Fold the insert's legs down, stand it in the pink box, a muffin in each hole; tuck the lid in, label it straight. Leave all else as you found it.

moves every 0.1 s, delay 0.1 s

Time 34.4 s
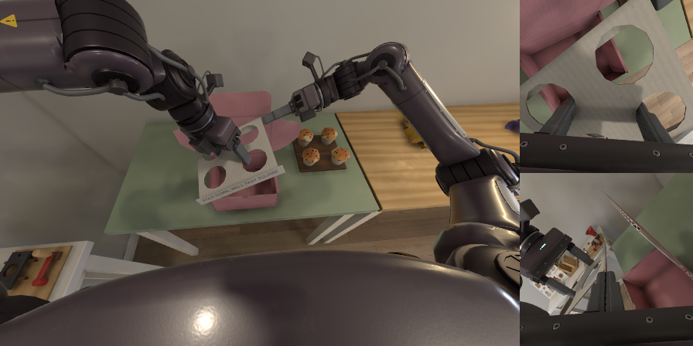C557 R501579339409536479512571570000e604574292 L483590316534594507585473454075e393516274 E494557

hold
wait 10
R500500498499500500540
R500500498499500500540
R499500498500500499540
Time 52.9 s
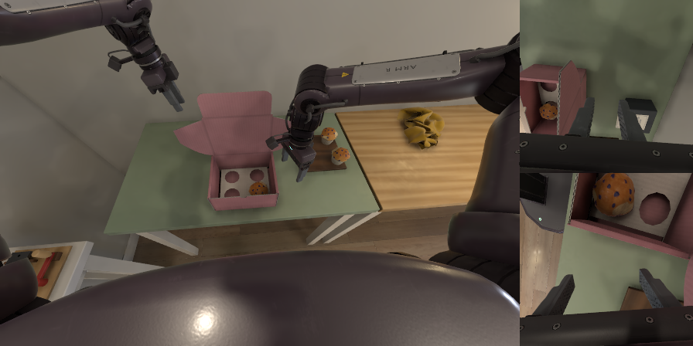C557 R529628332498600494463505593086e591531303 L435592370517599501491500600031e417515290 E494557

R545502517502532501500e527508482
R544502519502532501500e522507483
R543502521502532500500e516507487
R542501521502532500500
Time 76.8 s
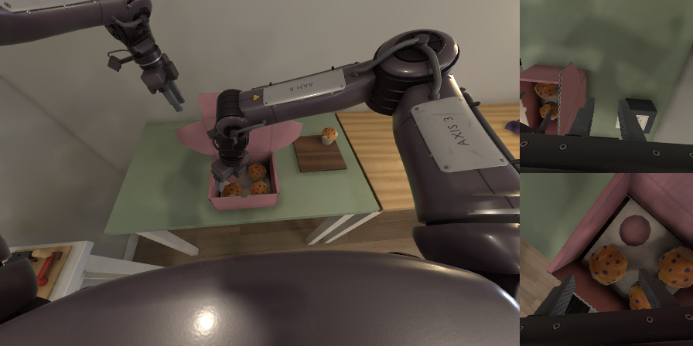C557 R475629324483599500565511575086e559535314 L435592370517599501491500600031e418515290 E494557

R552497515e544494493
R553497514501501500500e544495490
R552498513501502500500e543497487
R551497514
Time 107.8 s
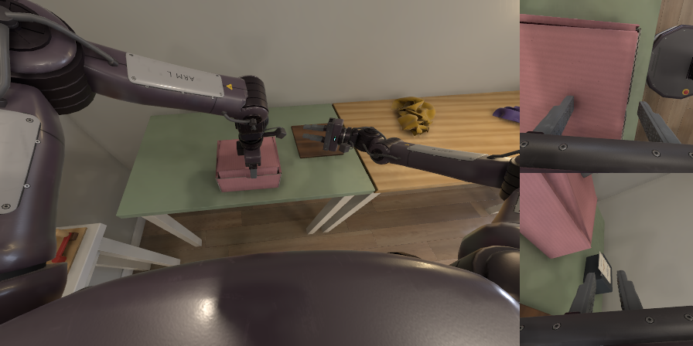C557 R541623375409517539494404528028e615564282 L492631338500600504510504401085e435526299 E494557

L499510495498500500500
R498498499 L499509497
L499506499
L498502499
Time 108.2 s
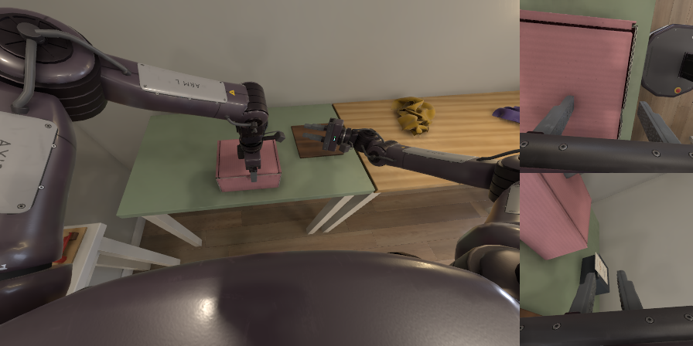C557 R541622376409514540497404528028e614565283 L492635337500600500510500400084e436530301 E494557

L492496499
L484490499
L476483499e483487493
R498499498500500500500 L470478499e479483490
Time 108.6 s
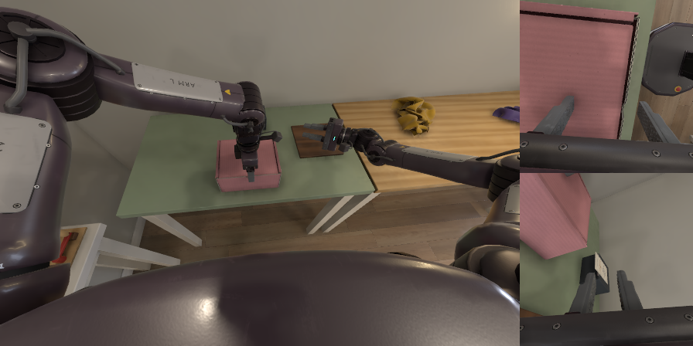C557 R541623376409514540497404528028e614565282 L489634337500600500510500400084e433529300 E494557

L467476499e476484489
L467476499e476486488
L467477500e478487487
L467478500e480488487
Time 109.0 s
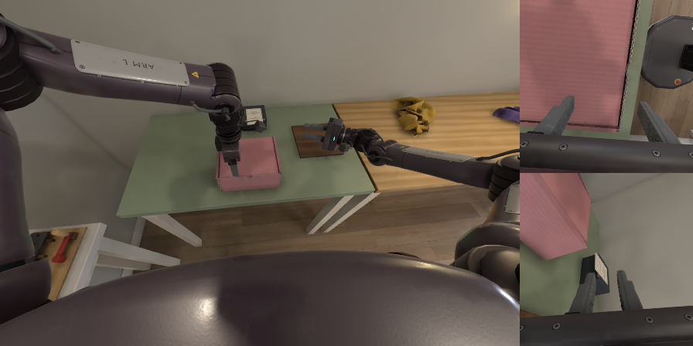C557 R541622376409514540497404528028e615565283 L476624337500600500510500400084e422521295 E494557

L472481499e484490489
L479486499e489493492
L488491499
hold
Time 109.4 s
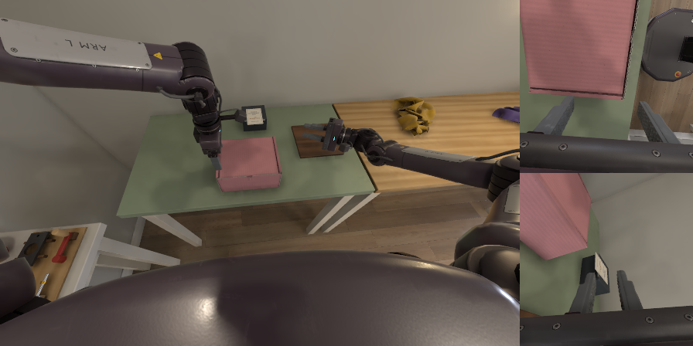C557 R541623376409514539497404528028e615565283 L464616337500600500510500400084e413516289 E494557

hold
hold
hold
R498498498
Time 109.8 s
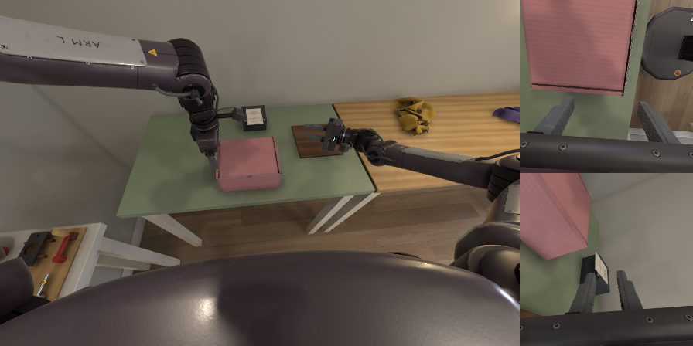C557 R541623376409514540497404528028e614566283 L463615337500600500510500400084e413516289 E494557

R498497499 L498500499
hold
hold
hold
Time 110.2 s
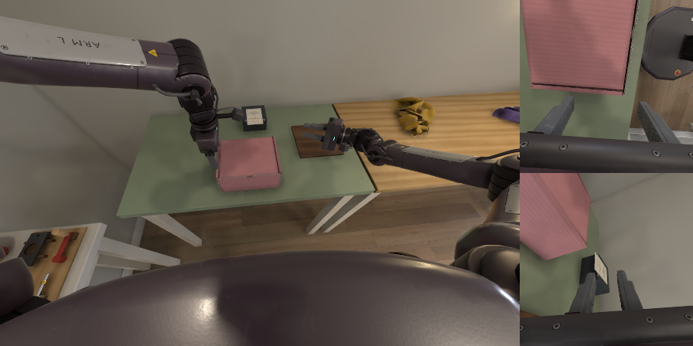C557 R541622376409514540497404528028e614565283 L463615338500600500510500400084e413516289 E494557

B504500500
B513499499
B524499499
B532499499
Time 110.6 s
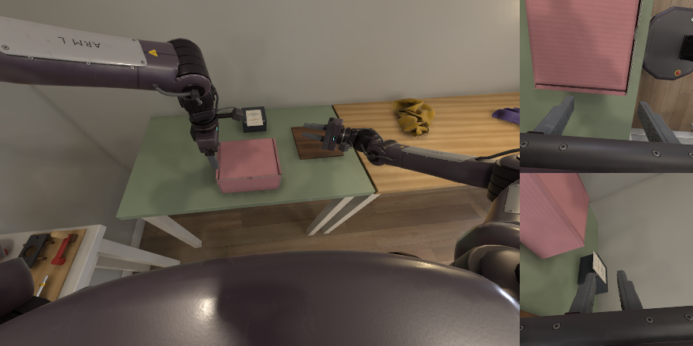C557 R541622377409514540497404528028e614566284 L463615338500600500510500400084e413516290 E494557

B536498499
B535498499
L499498497 B529499499
R500496494 B519499499
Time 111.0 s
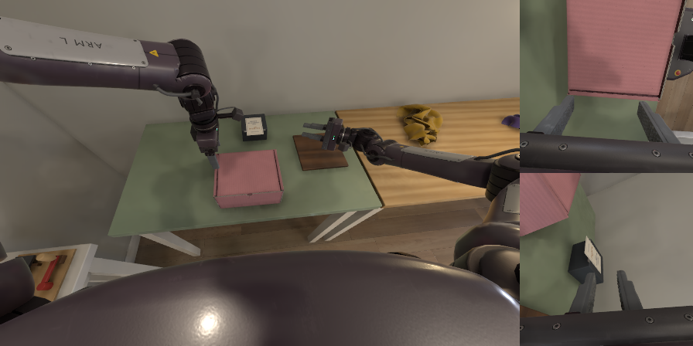C558 R541623375409514539497404529028e614565280 L463616337500600499510499400084e413516286 E494557

B508499499
hold
hold
hold
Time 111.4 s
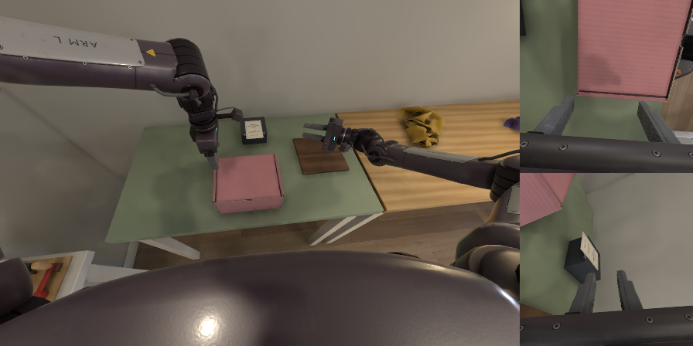C557 R541622375409514540497404528028e615565282 L463615337500600500510500400084e412515288 E494557

hold
hold
hold
hold
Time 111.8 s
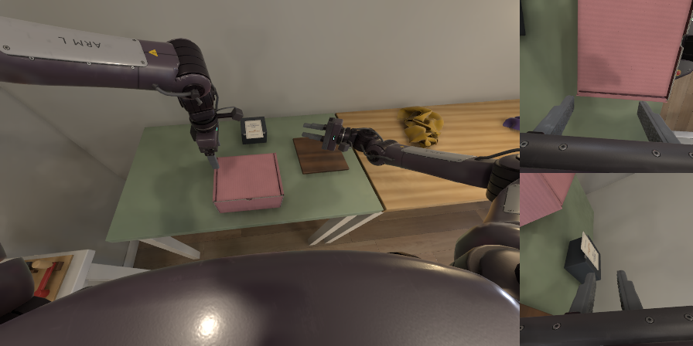C557 R541622376409514539497404528028e614565282 L463616338500600500510500400084e413516289 E494557

hold
hold
R490503501
R479509503
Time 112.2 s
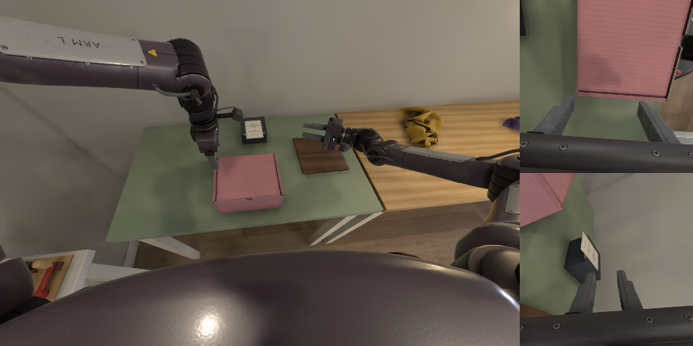C557 R540622376409514540497404528028e614565283 L463615338500600500510500400084e413516289 E494557

R467515505
R460519507
R456520507500499500500
R455521507
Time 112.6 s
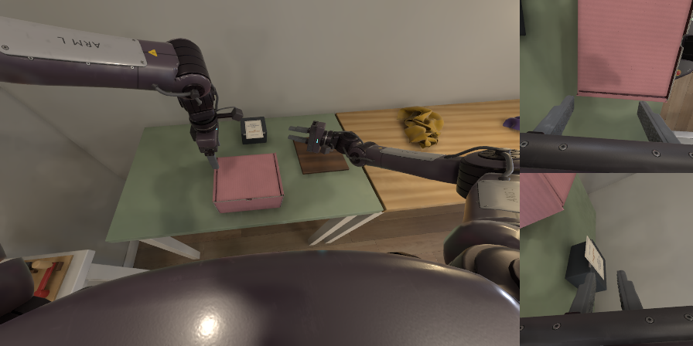C557 R526630379409514539497404528028e608571289 L463615338500600500510500400084e413516289 E494557

R456521507
R459519506
R467514504
R478510502
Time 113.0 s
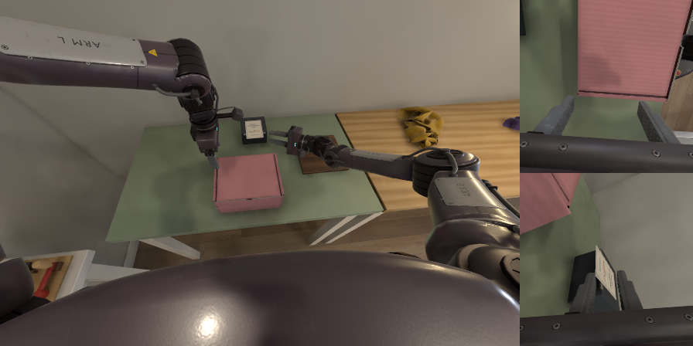C557 R506640382409514538497404528028e593581297 L463615338500600500510500400084e413516289 E494557

R489504501
hold
hold
R500499499500499500500
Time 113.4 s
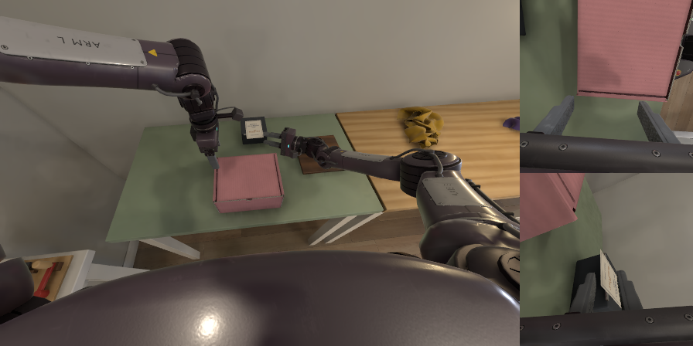C557 R503641383409514539497404528028e591582298 L463615337500600500510500400084e413516289 E494557

R500499499
hold
R498499499 L499500499500500500460
R492500501 L499499498500500500460
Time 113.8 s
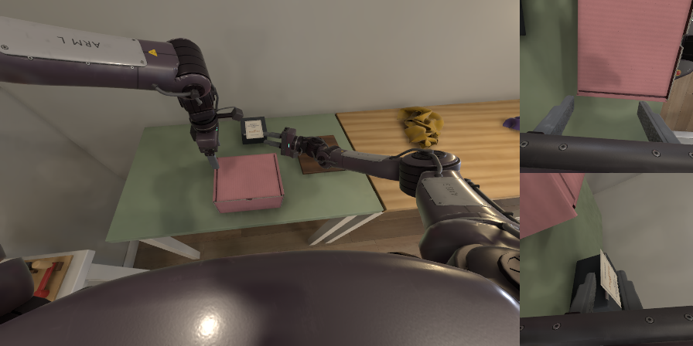C557 R503641383409514538497404528028e590583298 L463615338500600500510500400084e413516289 E494557

R485501504 L500499498500500500460
R483501506
R483501506 L499500499
R485501505 L499500499500500500460
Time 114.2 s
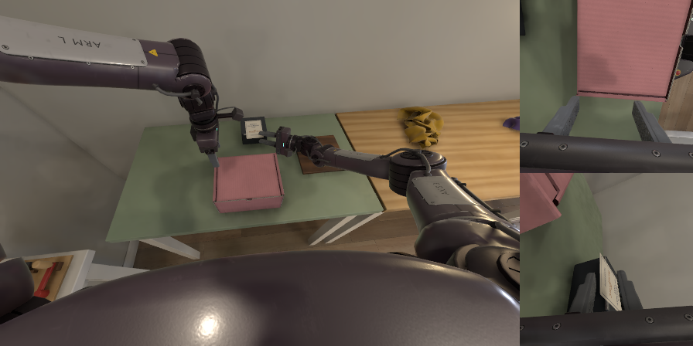C557 R497642386408514538497404528028e586584300 L463615337500600500510500400063e413516289 E494557

R488500504 L499499499500500500460
R493500501 L500499498500500500460
L500499498500500500460
L500499499500500500460
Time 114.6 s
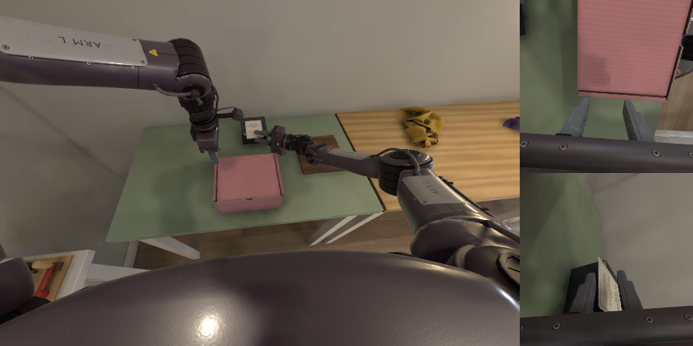C557 R493643387408514538497404528028e581586301 L463615337500600500510500400043e413516289 E494557

R500499499500500500472 L500499499501500500464
hold
hold
hold
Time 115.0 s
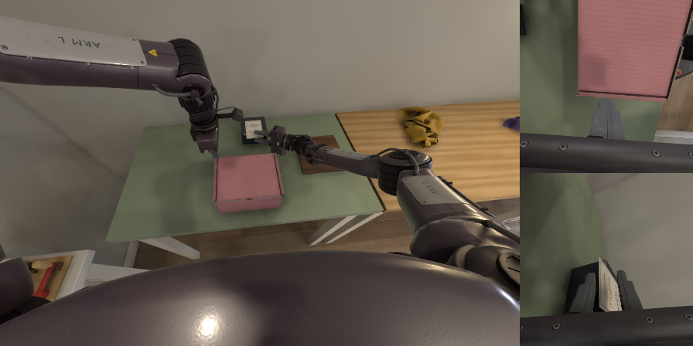C557 R493643387408514538497404528028e581586301 L463615338500600500510500400000e413516289 E494557

hold
hold
hold
R500500498
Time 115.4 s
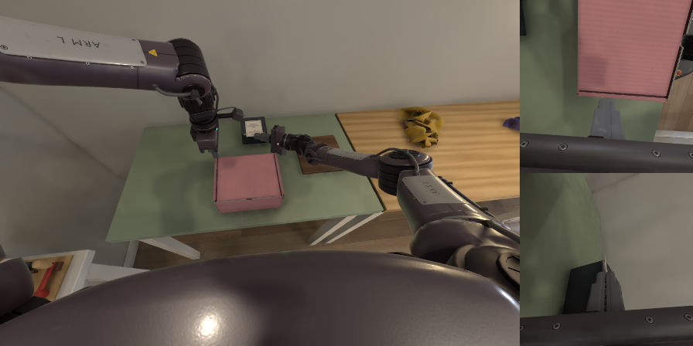C557 R493642388408514538497404528000e581586301 L463615338500600500510500400000e413516289 E494557

R500500498500500499500
hold
hold
R501492493e504493502
R502484487e515484501
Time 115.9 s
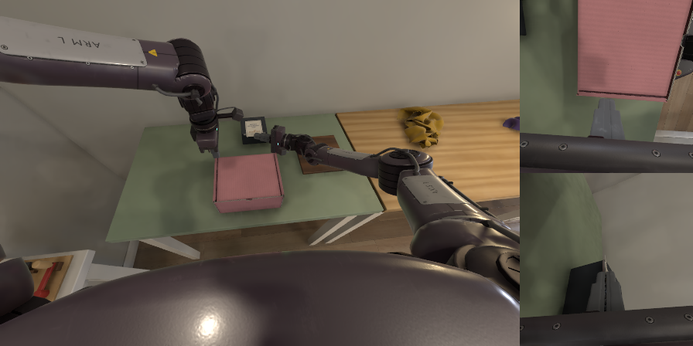C557 R493642387408514538497404528000e582584301 L463615337500600500510500400000e413516289 E494557

R502479483
R502475484
R501472484
R501470483500500500500
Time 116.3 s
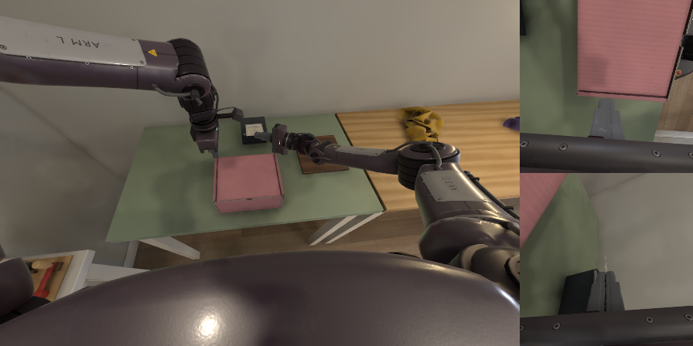C557 R494634382409514538496404528000e590578301 L463615337500600500510500400000e413516289 E494557

R501465479
R500462474 L499500499
R498469465e521479489
R495480455
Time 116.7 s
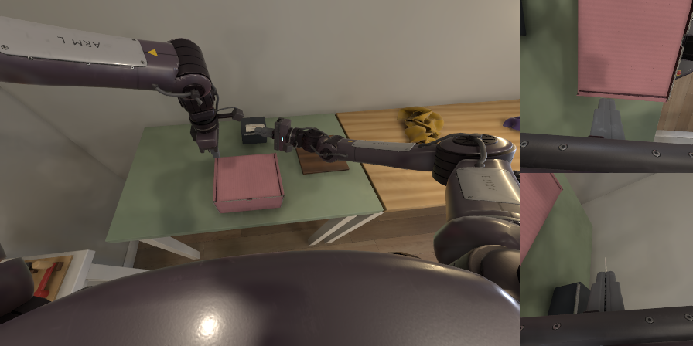C557 R494618371409515538497404528000e604566295 L463615337500600500510500400000e413516289 E494557

R493491450
R492498449
R492501448
R492501448500500500500 L501500499
